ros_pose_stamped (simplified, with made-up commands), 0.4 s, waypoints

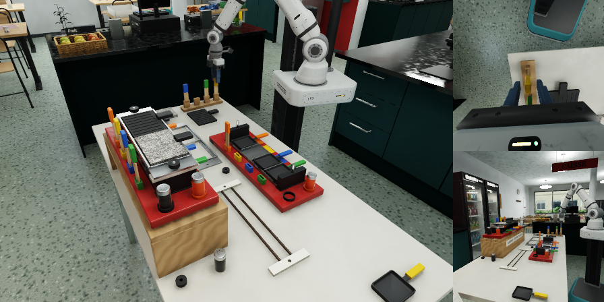R -170 -436 137, 0 0 -100, 95 32 0, 34. Base. Camera 1370 -705 719, -81 17 -56, 21 98 0
pose: {position: {x: -0.1695, y: -0.4357, z: 0.1368}, orientation: {x: 0.582, y: 0.813, z: 0.000, w: 0.001}}
gripper: {position: 0.0339}
base: {forward: 0.0000, left: 0.0000, turn_left: 0.000}

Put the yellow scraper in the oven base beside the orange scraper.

pose: {position: {x: -0.1695, y: -0.4357, z: 0.1308}, orientation: {x: 0.587, y: 0.809, z: 0.000, w: 0.001}}
base: {forward: 0.0005, left: 0.0000, turn_left: 0.000}
